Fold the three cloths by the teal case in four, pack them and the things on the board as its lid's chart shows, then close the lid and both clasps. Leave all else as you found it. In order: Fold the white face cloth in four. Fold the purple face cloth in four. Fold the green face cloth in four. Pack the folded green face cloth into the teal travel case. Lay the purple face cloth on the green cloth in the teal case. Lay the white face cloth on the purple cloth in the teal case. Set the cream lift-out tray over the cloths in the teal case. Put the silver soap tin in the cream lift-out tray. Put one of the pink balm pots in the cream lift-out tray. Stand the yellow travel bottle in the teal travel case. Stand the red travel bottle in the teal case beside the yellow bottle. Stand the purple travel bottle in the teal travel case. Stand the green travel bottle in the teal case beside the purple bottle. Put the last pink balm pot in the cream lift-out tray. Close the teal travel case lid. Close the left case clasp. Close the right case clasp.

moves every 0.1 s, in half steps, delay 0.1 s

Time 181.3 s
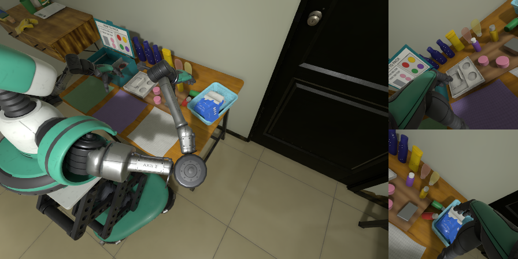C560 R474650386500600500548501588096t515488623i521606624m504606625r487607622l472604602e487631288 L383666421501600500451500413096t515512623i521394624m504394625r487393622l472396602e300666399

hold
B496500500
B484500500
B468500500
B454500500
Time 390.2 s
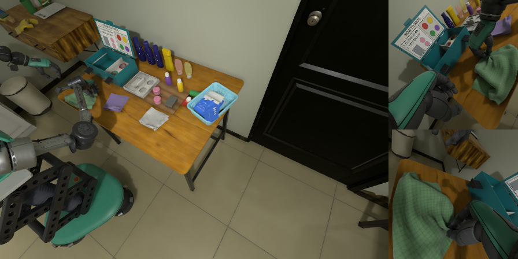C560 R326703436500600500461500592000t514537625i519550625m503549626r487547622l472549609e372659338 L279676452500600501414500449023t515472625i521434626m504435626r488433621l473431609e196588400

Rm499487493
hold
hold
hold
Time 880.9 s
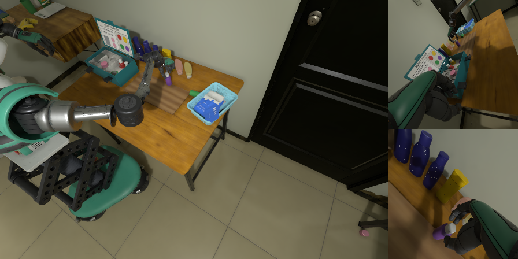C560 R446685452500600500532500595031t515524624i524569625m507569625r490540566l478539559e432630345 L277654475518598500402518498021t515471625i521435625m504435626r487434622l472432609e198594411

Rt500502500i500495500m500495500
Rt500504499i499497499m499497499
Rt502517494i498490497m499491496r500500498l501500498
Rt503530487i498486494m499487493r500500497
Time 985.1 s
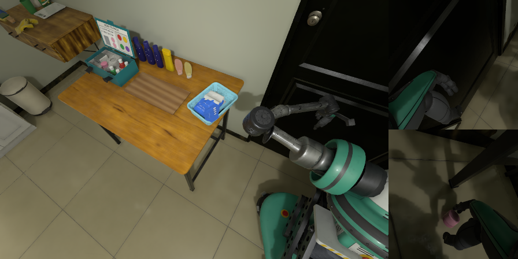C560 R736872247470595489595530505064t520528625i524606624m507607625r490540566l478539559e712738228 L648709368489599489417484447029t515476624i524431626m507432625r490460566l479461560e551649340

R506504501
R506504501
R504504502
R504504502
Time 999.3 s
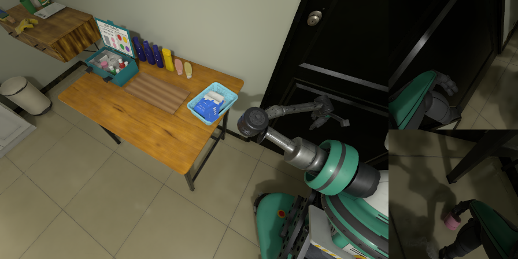C560 R733873245472596492596528500086t515497625i524597625m507600625r490540566l478539559e706739231 L642709367489599489417484447029t515476624i524431626m507432625r490460566l479461560e545649339

R506508501
R506506501
R506504501
R504504500
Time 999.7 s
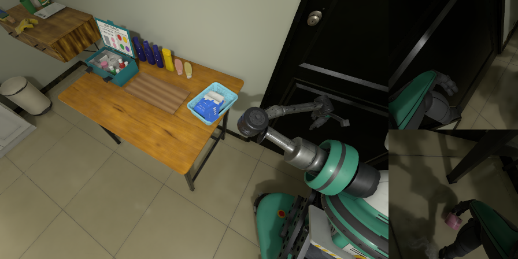C560 R734874245472596492596528500085t515497625i524597625m507598625r490540566l478539559e708740236 L642709367489599489417484447029t515476624i524431626m507432625r490460566l479461560e545649339

hold
hold
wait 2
Rt500515500
Rt499527501
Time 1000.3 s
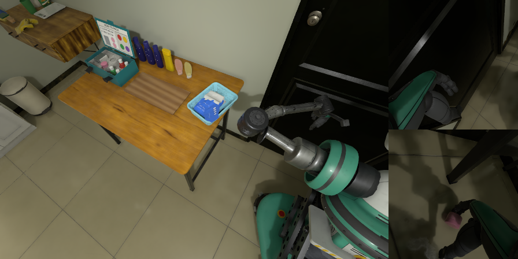C560 R735875245472596492596528500085t515497625i524597625m507597625r490540566l478539559e710740239 L642709367489599489417484447029t515476624i524431626m507432625r490460566l479461560e545649339

Rt499530501
Rt500524500
Rt501518499
hold
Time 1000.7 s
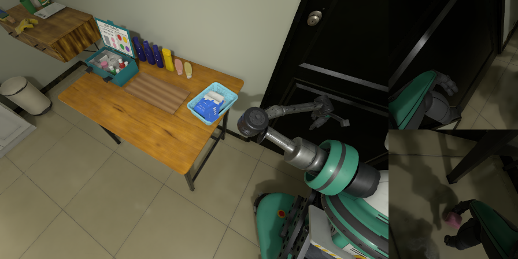C560 R735875245472596492596528500055t514527626i524597625m507597625r490540566l478539559e710740239 L642709367489599489417484447029t515476624i524431626m507432625r490460566l479461560e545649339

hold
Rt500502499
hold
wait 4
R501500498502498501500
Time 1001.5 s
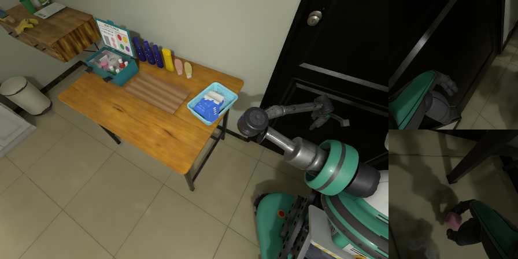C560 R735875245472596492596528500044t515538624i524597625m507597625r490540566l478539559e710740239 L642709367489599489417484447029t515476624i524431626m507432625r490460566l479461560e545649339

R499500497504496502500
R497500497504496502500
R495502496502496501500
R497502497
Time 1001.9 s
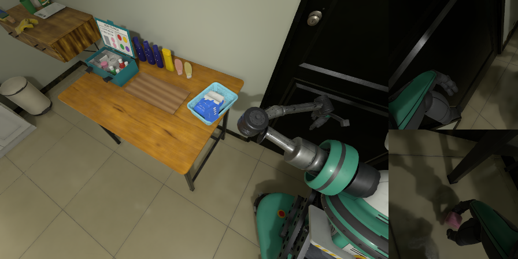C560 R735875244471596493596529503044t515538624i524597625m507597625r490540566l478539559e710740239 L642709367489599489417484447029t515476624i524431626m507432625r490460566l479461560e545649339

R494502498
R492502499
R489502500
R487502499
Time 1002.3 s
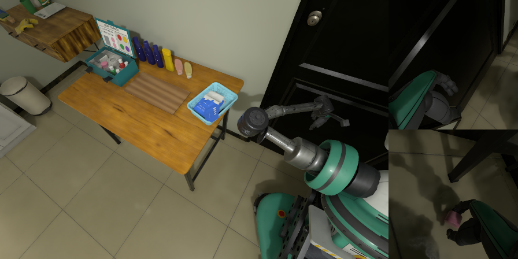C560 R734875244472596493596529504044t515538624i524597625m507597625r490540566l478539559e710740241 L642709367489599489417484447029t515476624i524431626m507432625r490460566l479461560e545649339

R486502496
R484502497
R483502499e495500507
R481502498e493500510
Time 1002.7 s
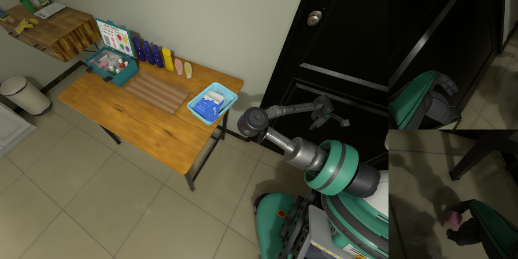C560 R731876244472596493596529504044t515538624i524597625m507597625r490540566l478539559e709740241 L642709367489599489417484447029t515476624i524431626m507432625r490460566l479461560e545649339

R485502500e495500511
R486502498e495500511
Re499500508
hold
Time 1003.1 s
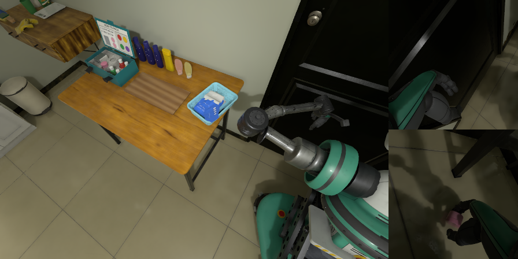C560 R728876243472596493596529504044t515538624i524597625m507597625r490540566l478539559e708740243 L642709367489599489417484447029t515476624i524431626m507432625r490460566l479461560e545649339

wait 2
Rt500501499
R499500497
hold
Rt500501500
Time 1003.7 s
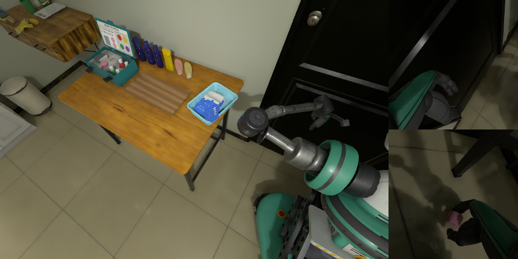C560 R727876243472596493596529504043t515539623i524597625m507597625r490540566l478539559e708740243 L642709367489599489417484447029t515476624i524431626m507432625r490460566l479461560e545649339

hold
hold
Rt503513496
Rt503514494
Rt503514494
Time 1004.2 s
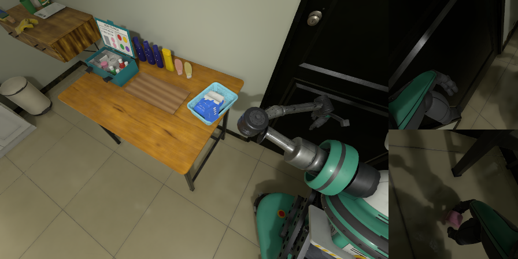C560 R727876243472596493596529504036t516546622i524597625m507597625r490540566l478539559e708740243 L642709367489599489417484447029t515476624i524431626m507432625r490460566l479461560e545649339

Rt503513493
Rt503513492
Rt503513492
Rt503512491
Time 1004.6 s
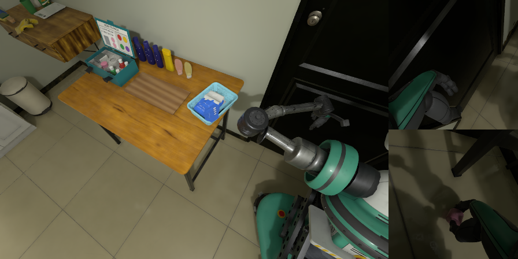C560 R727876243472596493596529504027t519558616i524600624m507599625r490540566l478539559e708740243 L642709367489599489417484447029t515476624i524431626m507432625r490460566l479461560e545649339

Rt502512491
Ri499495501
Rt501511492i499493502
hold
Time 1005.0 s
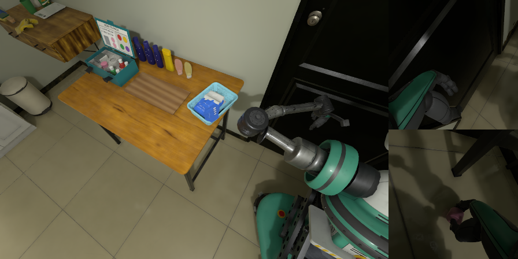C560 R727876243472596493596529504026t520560614i524603624m507601625r490540566l478539559e708740243 L642709367489599489417484447029t515476624i524431626m507432625r490460566l479461560e545649339

hold
R486498507501500503500e485500463
R498488504e468496426
R516480494501500498500
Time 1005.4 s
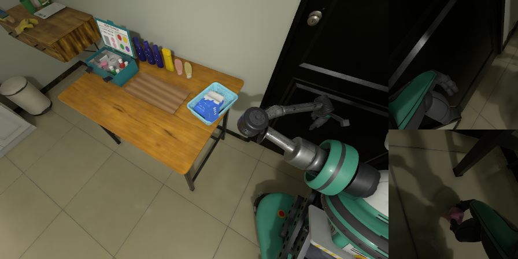C560 R726876244470595493595530504027t520560614i524603624m507601625r490540566l478539559e705740236 L642709367489599489417484447029t515476624i524431626m507432625r490460566l479461560e545649339

R523476492
R507480499
R504480500
R504482500
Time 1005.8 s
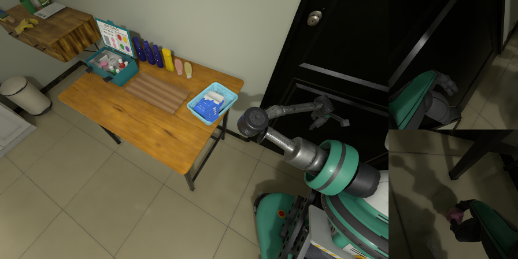C560 R729871243472596493596529504027t520560614i524603624m507601625r490540566l478539559e702738226 L642709367489599489417484447029t515476624i524431626m507432625r490460566l479461560e545649339

R504482502
R502488501
hold
hold
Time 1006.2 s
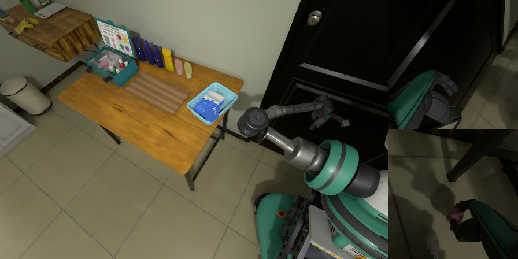C560 R729869243472596493596529504027t520560614i524603624m507601625r490540566l478539559e701737222 L642709367489599489417484447029t515476624i524431626m507432625r490460566l479461560e545649339

hold
B497502500
B491507501
R500498500 B484513502
B477519502
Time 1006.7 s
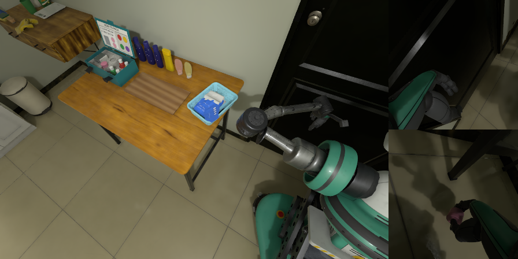C560 R727869242471596493596529504027t520560614i524603624m507601625r490540566l478539559e699737221 L640709366488599489417484447029t515476624i524431626m507432625r490460566l479461560e543649339

B470523503
B465528503
B460531504
B456535504
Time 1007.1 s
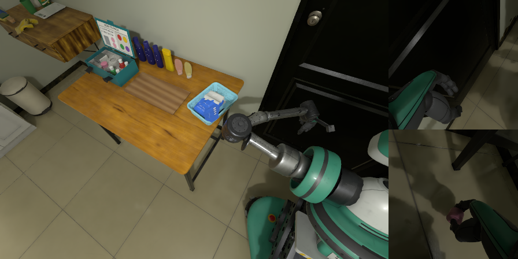C560 R711869238471596493596529505027t520560614i524603624m507601625r490540566l478539559e686737217 L623709361489599489417484446029t515476624i524431626m507432625r490460566l479461560e529649333

B452537505
B450540505
B448540505
B448541505
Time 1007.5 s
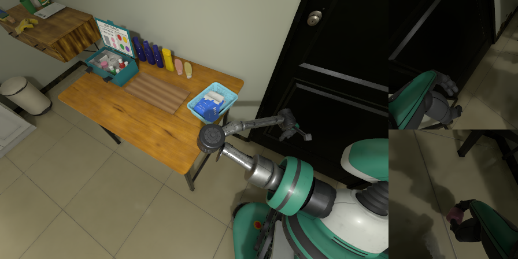C560 R687869230472596493596529506027t520560614i524603624m507601625r490540566l478539559e663737209 L597709352489599488418484445029t515476624i524431626m507432625r490460566l479461560e504649323

B449540505
B451539505
B453537505
B456534505
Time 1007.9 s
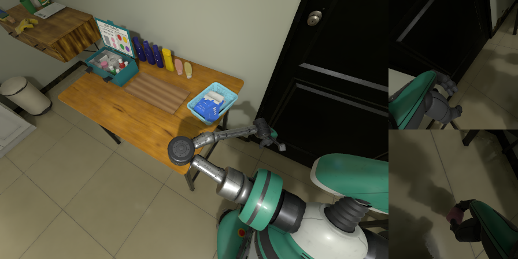C560 R662869221472596492595529508027t520560614i524603624m507601625r490540566l478539559e638737200 L570709342489599488419484444029t515476624i524431626m507432625r490460566l479461560e478649311

B461530504
B467526503
B473522502
B479517502
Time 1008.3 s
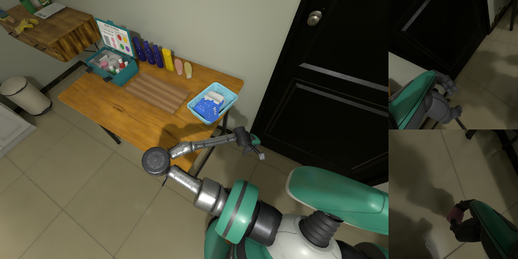C560 R644869214472596492595529509027t520560614i524603624m507601625r490540566l478539559e618737192 L551709334489599488420485443029t515476624i524431626m507432625r490460566l479461560e457649302

B486511502
B493505501
hold
hold
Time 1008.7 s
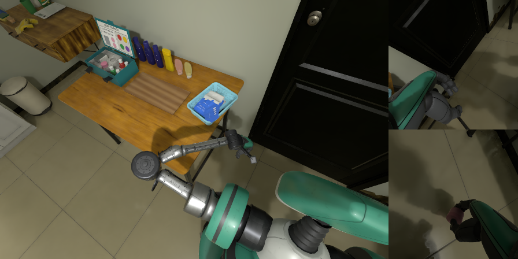C560 R638869212472596492595529509027t520560614i524603624m507601625r490540566l478539559e611737189 L544709332490599488420485442029t515476624i524431626m507432625r490460566l479461560e449649298

hold
hold
hold
R503492503e500492500 L500490500e498494499
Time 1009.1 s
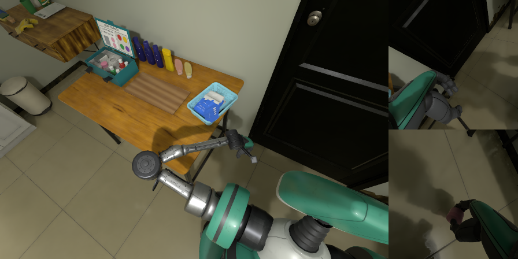C560 R638869212472596492595529509027t520560614i524603624m507601625r490540566l478539559e611737189 L545709332489599488420484442029t515476624i524431626m507432625r490460566l479461560e449649298

R505474509503500499500e500476504 L499470497503500499500e496486498
R506456511e501458509 L499450497e493482501
R502444505e498446506 L499442497e493488506
R498444499e497446503 L498446499e496502509
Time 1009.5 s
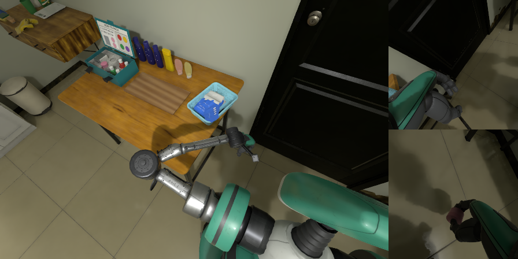C560 R639863214473596493596528510027t520560614i524603624m507601625r490540566l478539559e611732190 L545702331490599490420486442029t515476624i524431626m507432625r490460566l479461560e448647298

R498452495e498448510 L499456502e498516510
R495462491e503452529 L500468500e502526510
R494478489497500501500e517458563 L500484500497500501500e507524505
R493492491e515478552 L500498500e506516502
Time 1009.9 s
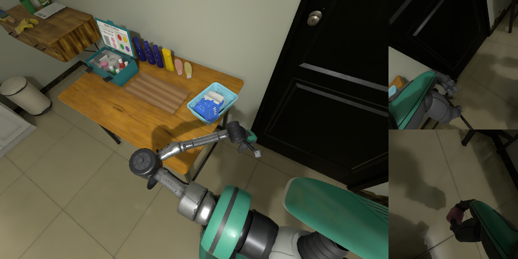C560 R639853213473596493595528509027t520560614i524603624m507601625r490540566l478539559e612719196 L544693331490599488420485442029t515476624i524431626m507432625r490460566l479461560e448650300

Re506496522 Le503508503
R500506496
hold
L500496500
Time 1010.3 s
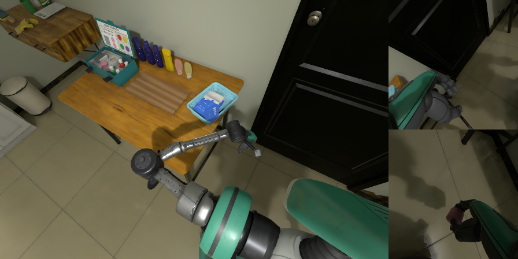C560 R638853212472596492595529509027t520560614i524603624m507601625r490540566l478539559e613719199 L545694332489599488420484442029t515476624i524431626m507432625r490460566l479461560e449651300

R507496505500502500500
R520492515503508497500
R537488526507516494500
R552480542511524494500
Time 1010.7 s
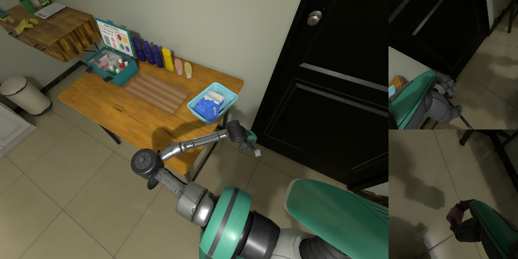C560 R641852214473596494596527506027t520560614i524603624m507601625r490540566l478539559e613719199 L545694332490599488420485442029t515476624i524431626m507432625r490460566l479461560e449651300

R562472553514530493500
R566468554515530491500
R564466553515530489500
R562462554515532491500
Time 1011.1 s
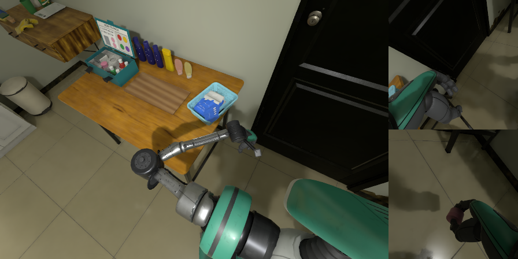C560 R654847225479597509597522488027t520560614i524603624m507601625r490540566l478539559e614718199 L545693332490599488420485442029t515476624i524431626m507432625r490460566l479461560e449651300

R558460553515532491500
R557458555514532493500
R556456552516530494500
R558452553519530497500
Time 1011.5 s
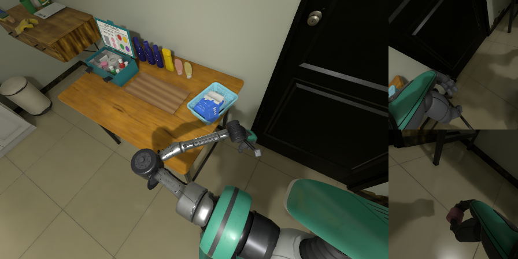C560 R666839237488597522593519468027t520560614i524603624m507601625r490540566l478539559e615718200 L545693332490599488420485442029t515476624i524431626m507432625r490460566l479461560e449651300

R557450550520530500500e517498496
R556446552519530502500e530496486
R551442550519528502500e532494485
R544440551521528502500e518496493
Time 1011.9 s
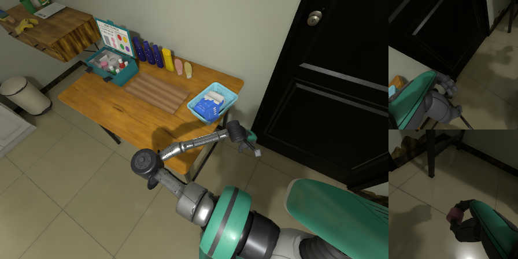C560 R680827249496592539583525450027t520560614i524603624m507601625r490540566l478539559e619718198 L545694332490599488420485442029t515476624i524431626m507432625r490460566l479461560e449651300

R539438551521528502500
R535438552522526505500
R532434553521522507500
R528432551522518509500
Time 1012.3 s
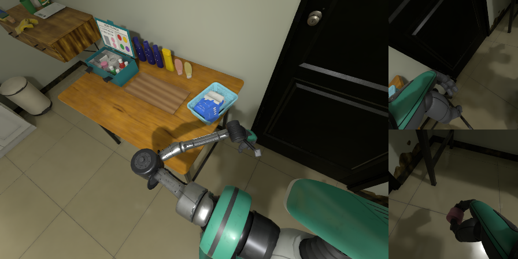C560 R687815259501586551573534441027t520560614i524603624m507601625r490540566l478539559e620717198 L545693332490599488420485442029t515476624i524431626m507432625r490460566l479461560e449651300

R526430550522518509500
R525428548522518509500
R524424547522518509500e507498503
R521424544523516512500e508498501
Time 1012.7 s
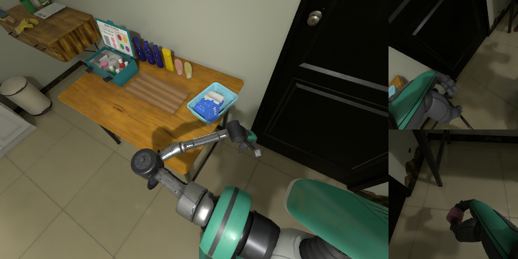C560 R692800270503577564562548438027t520560614i524603624m507601625r490540566l478539559e620717200 L545693332490599488420485442029t515476624i524431626m507432625r490460566l479461560e449651300

R520422541523514512500e505500504
R515422541521510511500e507500505
R511432535518504510500
R505462519
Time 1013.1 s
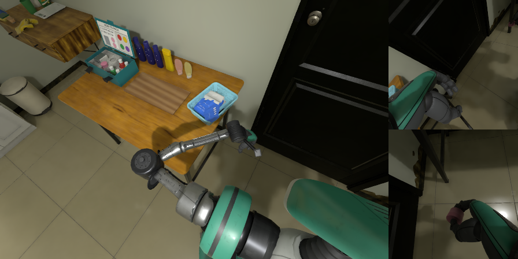C560 R696782281503566575551564442027t520560614i524603624m507601625r490540566l478539559e622717200 L545693332490599488420485442029t515476624i524431626m507432625r490460566l479461560e449651300

R502488505504500502500
hold
hold
R497466516508500506500
R497434533518502510500
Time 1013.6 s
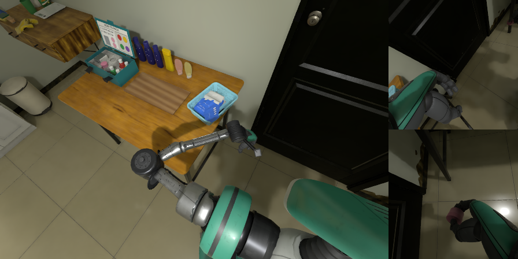C560 R696781281503565576551565443027t520560614i524603624m507601625r490540566l478539559e622717200 L545693332490599488420485442029t515476624i524431626m507432625r490460566l479461560e449651300

R495414542523504512500e505498504
R493416536521504513500e519494491
R488416529521502513500e519494486
R482418523521500513500e507498490
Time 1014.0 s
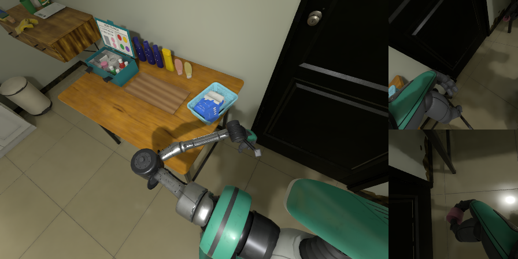C560 R695765289500554584544576452027t520560614i524603624m507601625r490540566l478539559e624717200 L545693332490599488420485442029t515476624i524431626m507432625r490460566l479461560e449651300

R477416518519496510500
R476414516518492510500
R472416514518490510500
R472416514516488509500
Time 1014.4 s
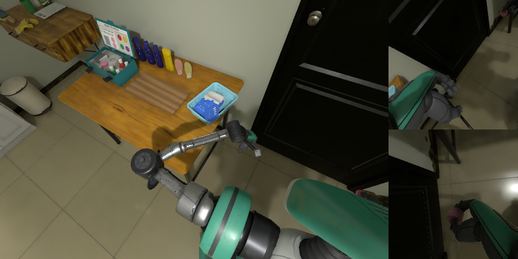C560 R690747294494542591538585463027t520560614i524603624m507601625r490540566l478539559e624716199 L545693332490599488420485442029t515476624i524431626m507432625r490460566l479461560e449651300

R470416515516488509500
R469414517516490509500
R466418518518490510500
R464420517518488510500
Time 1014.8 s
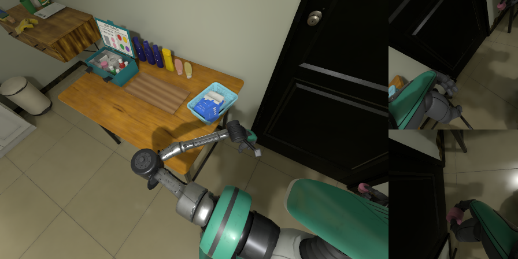C560 R684729297485531594534591476027t520560614i524603624m507601625r490540566l478539559e625716200 L545693332490599488420485442029t515476624i524431626m507432625r490460566l479461560e449651300

R464422513514486508500e514498508
R463422510511484505500
R457426504510482502500
R451428497510480502500
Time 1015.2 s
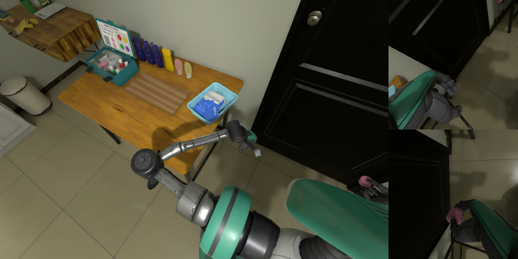C560 R676713300475520595531594488027t520560614i524603624m507601625r490540566l478539559e627716202 L545693332490599488420485442029t515476624i524431626m507432625r490460566l479461560e449651300

R447428491510480502500
R443430485510480502500
R439432481509480504500
R438436478509480504500
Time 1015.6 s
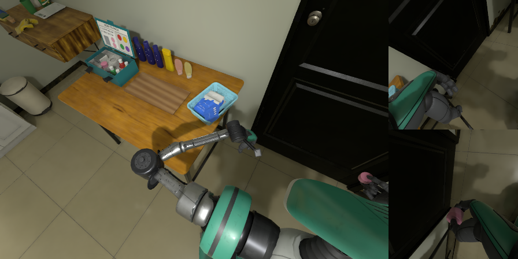C560 R663696298461513591530595500027t520560614i524603624m507601625r490540566l478539559e628716203 L545693332490599488420485442029t515476624i524431626m507432625r490460566l479461560e449651300

R448448480510482502500e509496489
R461464484506488501500e517492475
R480480491504494502500e515492480
R493492497
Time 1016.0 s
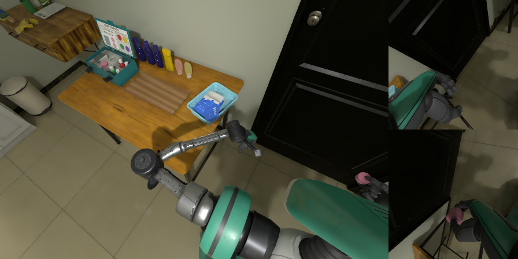C560 R653686294452508587529596507027t520560614i524603624m507601625r490540566l478539559e629715201 L545693332490599488420485442029t515476624i524431626m507432625r490460566l479461560e449651300

hold
R500500500500498500500
hold
hold
